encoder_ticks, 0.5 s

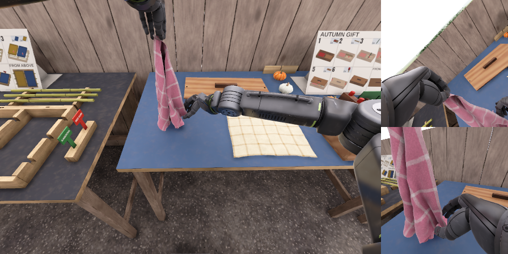R joints 89 35 -98 99 58 -30 90, 578 21 101, -4 67 -74, 99 12 5, 28, tips 13 20 104, 18 60 105, 4 61 105, -11 61 102, -23 62 92. L joints 132 29 -105 93 81 -70 66, 586 76 356, 26 0 -97, -97 3 -26, 0, tips 13 -40 101, 17 -47 105, 3 -44 105, -10 -42 102, -23 -43 92. Torso joints 613. Base. Head 0 46. Camera 135 0 484, 69 0 -72, 0 -100 0
3063,2449,929,3180,2708,1707,3075,28,13,20,104,18,60,105,4,61,105,-11,61,102,-23,62,92,3554,2375,857,3104,2964,1247,2795,0,13,-40,101,17,-47,105,3,-44,105,-10,-42,102,-23,-43,92,613,0,0,2048,2048,2569

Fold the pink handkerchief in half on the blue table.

3063,2448,929,3178,2708,1707,3076,19,13,27,103,18,54,104,3,58,105,-11,55,102,-23,57,92,3554,2375,857,3104,2964,1247,2795,0,14,-48,98,17,-38,101,4,-42,103,-10,-42,103,-23,-43,92,613,0,0,2048,2048,2570
